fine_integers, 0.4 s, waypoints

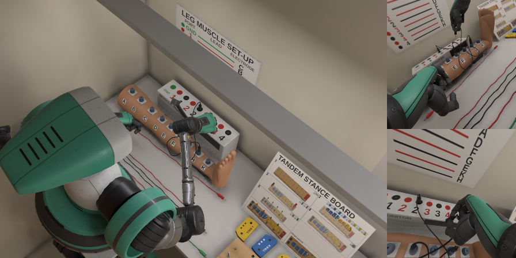R 537 59 1026, 22 23 -95, 95 -29 15, 1, tips 18 33 107, 18 54 110, 6 45 63, -10 43 56, -21 42 51. L 333 261 940, 12 -33 -94, -92 33 -23, 11, tips 17 -29 107, 18 -66 108, 6 -44 74, -10 -40 66, -22 -39 59. Base. Camera -256 -584 2420, 44 38 -81, 71 -70 6
53684,5913,102646,-24311,-18339,-4948,109,1790,3340,10747,1850,5430,10979,623,4467,6277,-988,4283,5626,-2141,4213,5098,33309,26142,94034,16902,-24864,5264,1129,1747,-2858,10653,1766,-6587,10773,627,-4387,7378,-973,-4021,6614,-2170,-3904,5936,0,0,0

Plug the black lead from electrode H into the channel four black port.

60500,1184,101251,-26970,-16930,-1411,0,2004,5533,9324,2450,3155,9153,616,4425,6347,-1019,4251,5654,-2168,4216,5068,33169,26305,93781,16978,-25026,5228,1158,1750,-2788,10630,1741,-6631,10751,626,-4403,7342,-974,-4022,6617,-2153,-3905,5948,-2,-4,1
